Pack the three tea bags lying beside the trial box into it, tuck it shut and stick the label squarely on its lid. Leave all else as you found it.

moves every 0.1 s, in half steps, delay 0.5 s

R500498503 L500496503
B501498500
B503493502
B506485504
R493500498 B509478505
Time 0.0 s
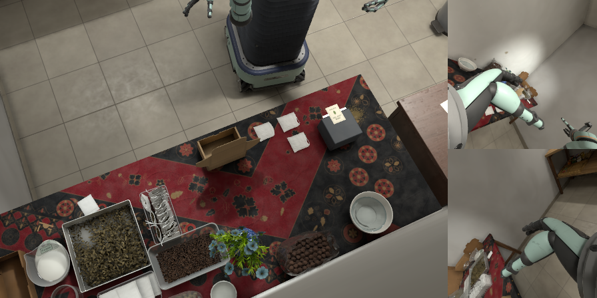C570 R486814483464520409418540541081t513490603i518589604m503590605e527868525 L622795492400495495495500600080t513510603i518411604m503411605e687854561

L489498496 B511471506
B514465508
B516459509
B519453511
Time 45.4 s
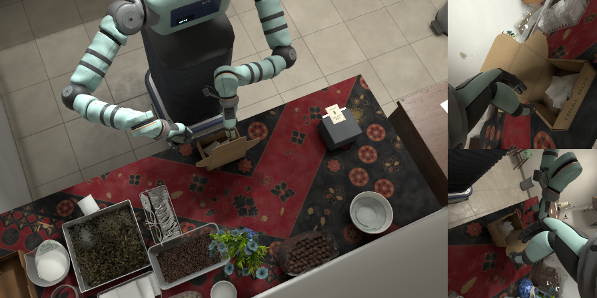C570 R474847379513594469582507557026t513521604i518558605m504561605e391827411 L517864398515599492498509600033t513484604i517438606m503438605e564850467

R518500490495478507500 L527478504504566507500e503490497
R516502491496478508500 L524480503502566506500e499484490
R515502490496478508500 L524480503501566504500e496478483
R515502490495478507500 L525480502500564503500e490474479
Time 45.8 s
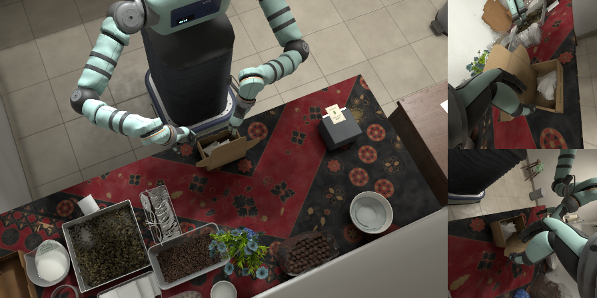C570 R477849376514594469570513570034t513516604i518562605m504563605e398826408 L521859401504600507542492590033t513484604i517438606m503438605e574844469

R516502491495480507500 L523484496493562495500e486474478
R516502494496482508500 L519490489481560487500e483480477
R517504499497486505500 L518496485473556481500e482488481
R518506503497490503500 L517496483471554478500e481492484
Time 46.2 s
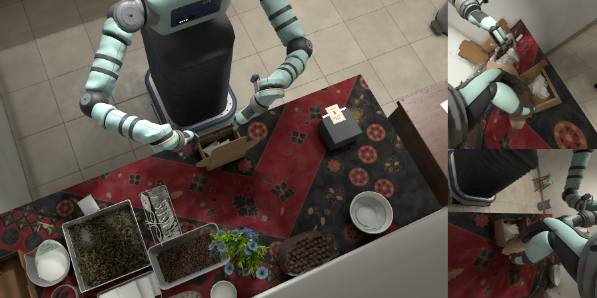C570 R481850373514594469556518581034t513516604i518562605m504563605e406825404 L526855402503600508581493558033t513484604i517438606m503438605e576841468

R516508507 L517500483472554479500e480496486
R515506508 L517502480475554482500
R512504508500500500500 L514502483484544490500
R508502506 L510504487495532497500
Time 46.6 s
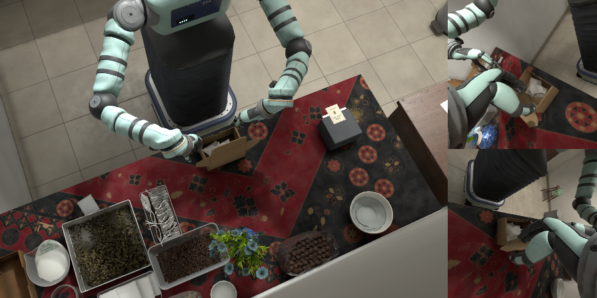C570 R485851370513594469542523588034t513516604i518562605m504563605e414823402 L532852399510599496599491515033t513484604i517438606m503438605e574836464

R504500505 L505502493500518500500
hold
L500496503499500498500
hold
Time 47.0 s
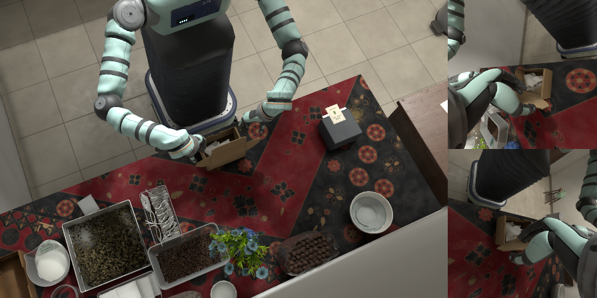C570 R488853371514594469539524589034t513516604i518562605m504563605e417824401 L536853394516594471595477478033t513484604i517438606m503438605e571835462

L501498504
hold
hold
L500496503
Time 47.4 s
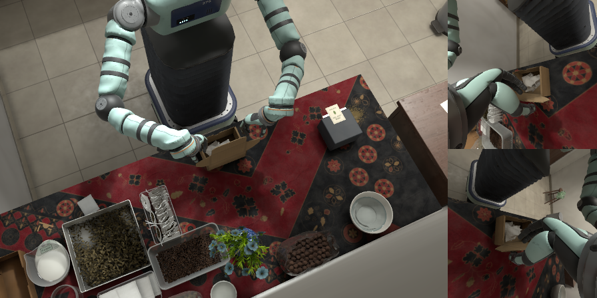C570 R489854372514594469538524589034t513516604i518562605m504563605e418825401 L536854392513594469591476467033t513484604i517438606m503438605e569833460

R498498501
hold
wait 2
R503508500t500505500i500495500m500495500 L503508500t500494500i500506500m500506500
R505520496t500511500i500489500m500489500 L505520496t500489500m500511500
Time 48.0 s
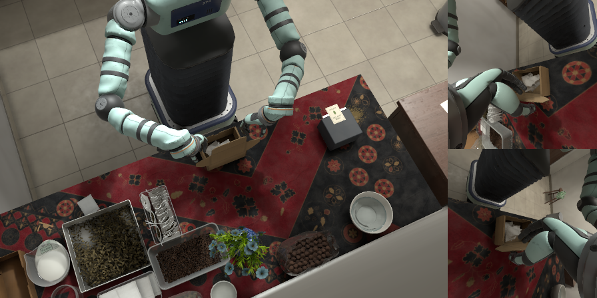C570 R489854372514594469539524589034t513516604i518562605m504563605e418825401 L536854392514594469591476467033t513484604i517438606m503438605e569833460

R505528493t500504500i500498500m500499500 L505528493t500493500i500507500m500505500
R505530490i500499500m500499500 L505530490t500496500i500506500m500505500
R505524493t500503500i500496500m500496500 L505526493t500501500i500502500m500501500
R503516497i500495500m500495500 L503518497t500496499i500503499m500503499
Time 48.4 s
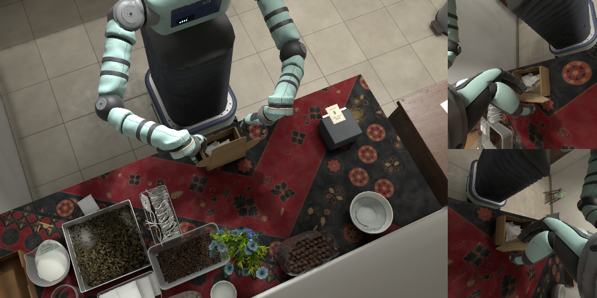C570 R489854371514594469539524589034t513516604i518562605m504563605e418825401 L536854392514594469591476467033t513484604i517438606m503438605e569833460

R501508502i500496500m500495500 L500508500t501492498i500505498m500504499
R500502503t500502499i500498499m500499499 L498500504t501493498m500503499
R498498507500504500500t500506498i500496499m500498499 L498498507498496501500
R498496510500510497500 L498498510500492503500t500496499
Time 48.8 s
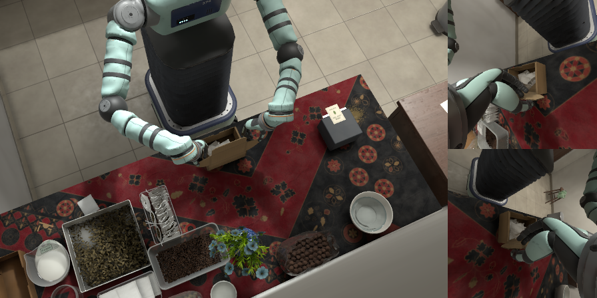C570 R490861369513594469539524589023t513522604i518557605m504558605e420828402 L538861390514594469591476467017t513476604i517446606m503446606e567836460

R498496513502520493500t500503500i500499500m500499500 L496498511498482507500
R496496514505528490500t501502500i500499500m500498500 L493498511495470510500t501495499i500501500m500503499
R499496514505532488500t501503499m500497499 L492498512493466511500t501494499i500502500m500504499
R500496516505534488500t501504499i500498500 L492496512495466512500e502534521
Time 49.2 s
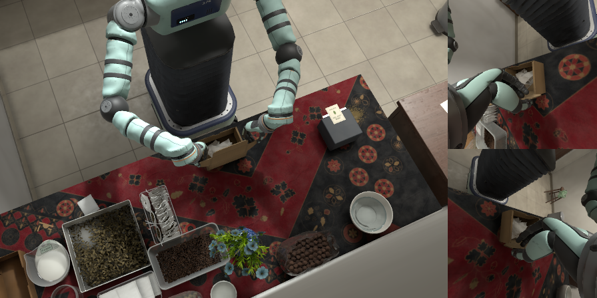C570 R490863369513594469539524589014t513526604i518551605m504553605e421830403 L537863389514594468591476468010t513472603i517451604m503448605e566837460

R500498516505534488500m500497499 L492496512495466512500t501498499i500499500m500503499
R502498514504534489500t501504499 L491496511496466511500t501500500m500503499
R502496514504534489500m500496499 L489498509496466511500
R503496516505532488500 L486498509495466512500
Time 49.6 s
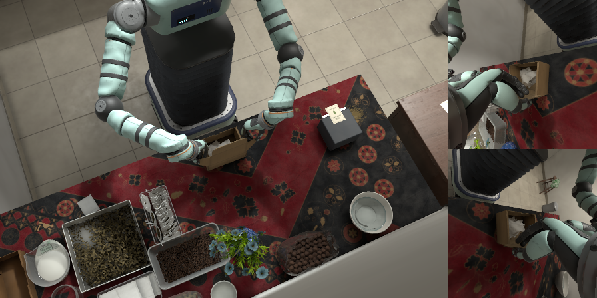C570 R489863371513594469555519581011t512527604i518549605m504553605e416832404 L536863391514594468597481484009t512471603i517452604m503448605e568841463

R506496516505532488500t501502500e484526516 L486498509493466511500t501498500
R507498515505534488500m500498499 L485496507493468511500m500502500
R509498516505530490500i500501500 L484496506496472511500
R510496515504526492500 L484498503496474508500i500500501m500501500
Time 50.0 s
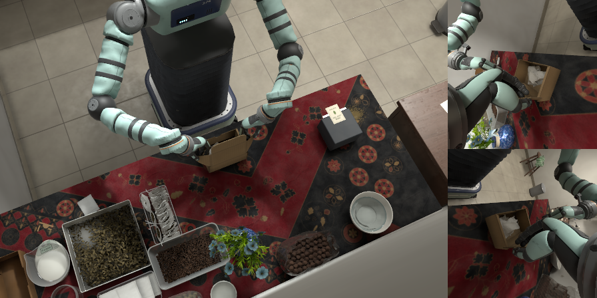C570 R490863374513594468576511564009t512528604i518547605m504552605e409836407 L534863393514594469599489511008t512471603i517452604m503449605e569849469

R512498514504524492500t500501500 L483498501496476508500e478520508
R514496514504520492500 L483496501496480508500i500501500m500501499
R513496512502516493500t500498501i500504501m500502501 L484498500497484505500t500502500i500497500m500498500
R513498510502512496500 L487498498498486504500t500502501i500497501
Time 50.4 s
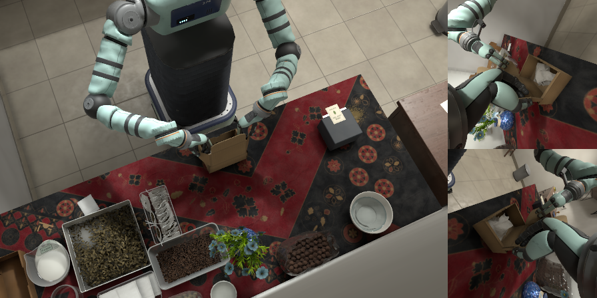C570 R491863377514594469590501543008t513528604i518547605m504550605e404841411 L531863394514594469593499536008t513472604i517451604m503450605e569855474

R508498506502508499500 L493496498t500502501
Ri500501500
hold
Rt501502499
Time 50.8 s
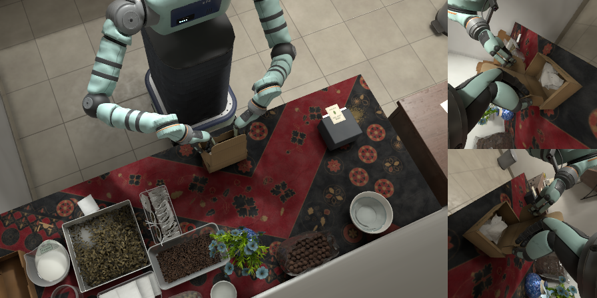C570 R494863380514594469596495527009t513528604i518548605m504550605e403844413 L527863394513594469586505551007t513471604i517452605m503451605e565859476

Lt501498499
Rt501502499
Rt501502499
Lt500498499
Rt500502500 Lt500498500
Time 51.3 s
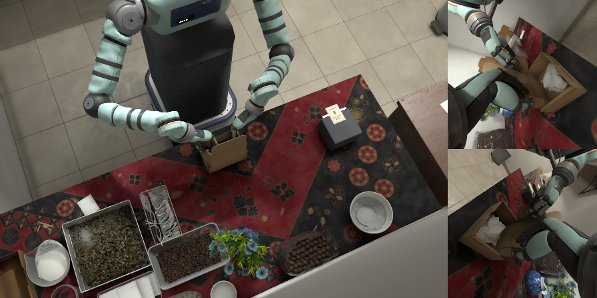C570 R495863380513594469597493522014t512525605i518552605m504552605e403845413 L526863394513594469583506555014t512475605i517448606m503449605e564860476

Rt500502500 Lt500498500
R504496499t500499500i500495500m500495500 L502496499500498500500t500501500i500506499m500505500
R511496491499502498500 L502498490498496501500i500506500
R512496490499504498500i500495500m500494500 L502498487498496501500i500506500m500505500
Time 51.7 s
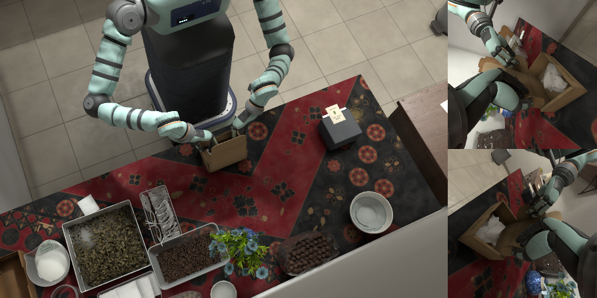C570 R495863380513594469597494522013t513526604i518552605m504552605e403845413 L526863394513594469583506555013t513474604i517448606m503449605e564860476

R509496495500504500500i500494500m500494500 L499496493498496501500i500505500m500505500
R503498503499502498500i500495500m500495500 L497498500497496500500m500503500
R499500508495500497500t500504499i500498499m500500499 L496500508493500498500t501494499i500503498m500500499
R496504514489498496500t501508498i500497497m500500498 L496504514489504493500t501491498i500504498m500500499
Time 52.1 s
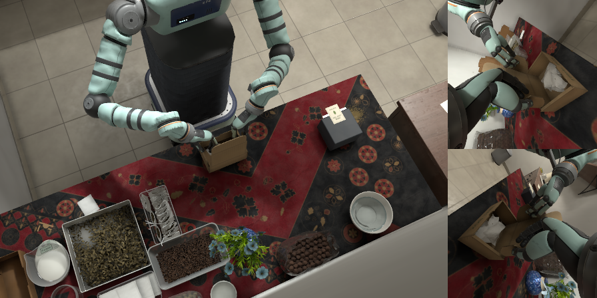C570 R495863380513594469597494522012t513527604i518551605m504551606e403845413 L526863393514594469583506556011t512474605i517450606m503450605e564860475

R493510519481496493500t501508498 L494510521484504490500t501491498i500503498
R489516525474496491500t501507498i500498499m500498499 L492514525477504488500t501493498i500502499m500501499
R488518526471496490500t500502500i500500501m500499500 L491518526473504486500t500497500i500501500m500501500
R489522525471496490500t500502500m500498500 L489522525471504485500
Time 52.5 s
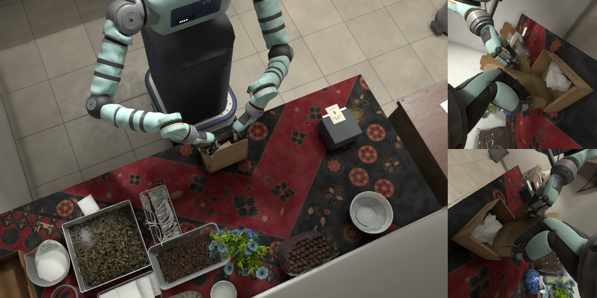C570 R497863378514594468598493520007t513525604i518544606m504543606e405845412 L526864391514594469581507558007t512476604i517456606m503456605e563860475

R491524523468498487500t500503499i499499499 L491526523470502486500i500502499
R491526521467500486500t501505499m500498499 L494526521467500486500t501496499i500503499
R493526516467500486500 L494528518467500486500t501495498
R493526514468500487500i500498500m500497499 L494526515469500485500t502494498i499503499m501502499
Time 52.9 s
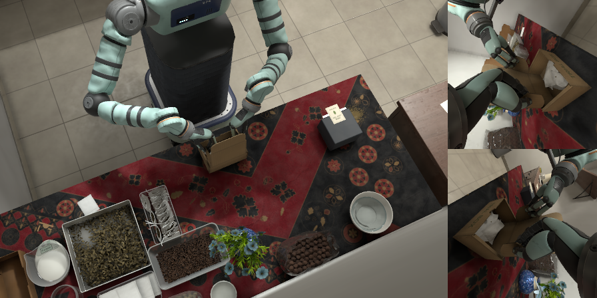C570 R495866382519588456597491524000t513530603i518541603m504544604e400850418 L525866394519588456583509555000t513470603i518459604m503456604e563865481

R495524512469498492500e491536557 L498524513473502484500i499504499
R496516508478496495500e495522538 L499518508483504486500m500503499
R498506504490498498500t501505499e497508515 L500508506492504494500
R500500503497500500500t501506498i500498499m500496498 Li500504498
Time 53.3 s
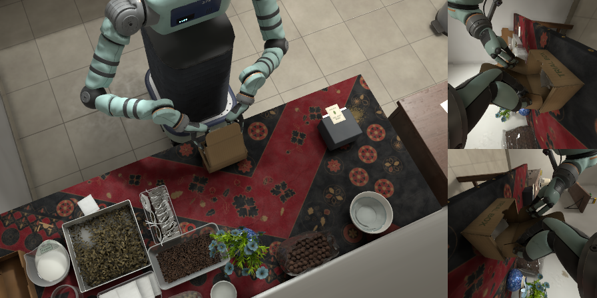C570 R493871386528573437595488528000t512530603i517541603m503543605e394861430 L523871399527573437585512551000t512470604i518459604m503456605e561874494

L501500502500500500500t502494498
hold
hold
R499496498501496504500t500503499m501498499
